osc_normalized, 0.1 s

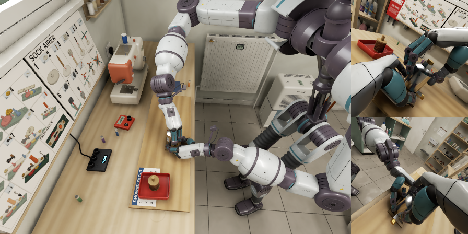R 565 -91 103, -1 0 -100, -2 100 0, 53, tips 25 16 154, 31 88 155, 6 91 155. L 565 -87 41, 37 -81 -46, -91 -41 0, 32, tips 21 -24 153, 21 -96 154, 9 -56 78. Camera 701 465 850, -17 -66 -74, -97 23 1

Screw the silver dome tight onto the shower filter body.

[-0.004, 0.000, 0.001, -0.005, 0.006, -0.006, 0.02, 0.001, -0.021, 0.000, 0.005, 0.021, 0.000, 0.000, 0.020, 0.000, 0.000, 0.000, 0.000, 0.000, 0.000, 0.000, 0.71, 0.000, 0.000, 0.000, 0.000, 0.000, 0.000, 0.000, 0.000, 0.000]
